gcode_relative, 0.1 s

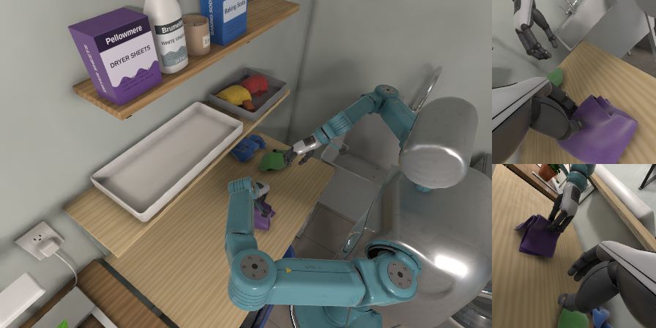R 444 -104 1013, 17 5 -98, 65 74 16, 35, tips 15 22 124, 21 72 126, 4 72 126. L 477 106 961, 4 1 -100, -3 100 1, 4, tips 15 -40 123, 20 -59 125, 4 -58 125. Base. Camera 229 590 1787, 36 -56 -75, -82 -57 3

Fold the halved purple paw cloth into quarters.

T2 G91 G1 X-0.2 Y0.2 Z9.5 A-0.3 B-0.1 C2.0 S0.0
